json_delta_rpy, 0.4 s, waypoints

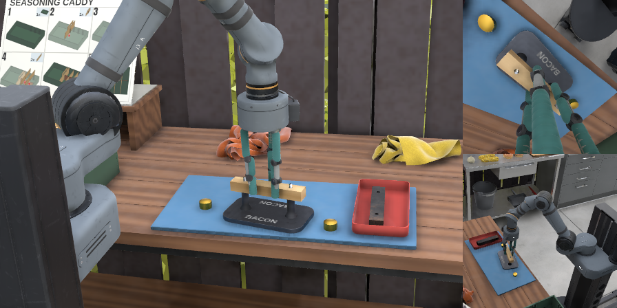R 447 -275 82, 1 -1 -100, -98 19 -1, 41. Camera -795 -570 674, 89 26 -37, 26 -96 -5

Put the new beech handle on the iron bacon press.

{"arm": {"position": {"x": 0.0, "y": 0.2, "z": -2.4}, "grip": 0.42}}
